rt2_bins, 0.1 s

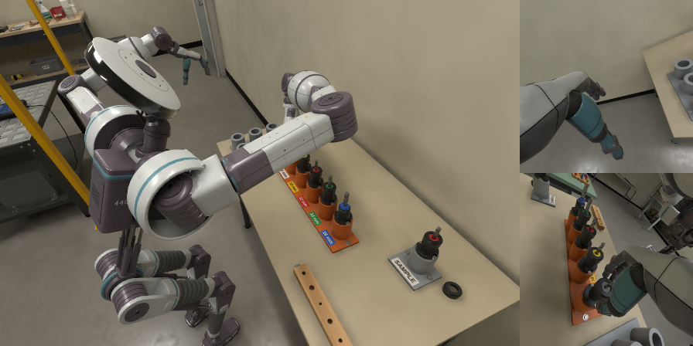R 671 -42 165, -1 2 -100, -84 -54 -1, 56, tips 21 20 153, 34 96 155, 9 96 154. L 603 588 329, 0 0 -100, -100 0 0, 119, tips 22 14 152, 30 -130 154, 6 -130 154. Camera -47 -740 916, 44 59 -68, 74 -66 -10

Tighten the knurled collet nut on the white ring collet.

0 128 128 128 128 128 133 135 128 128 128 128 128 128 128 128 128 128 128 128 128 128 128 0 128 128 128 128 128 128 128 128 128
